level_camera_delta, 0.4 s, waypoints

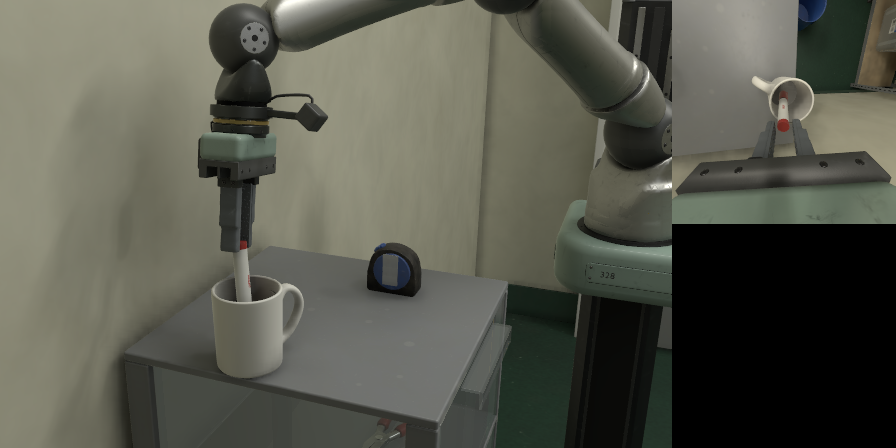R -114 313 841, -6 98 -18, -28 -19 -94, 24. Camera 456, 0 33 94, 100 0 0

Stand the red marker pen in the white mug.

R501494501500500500518
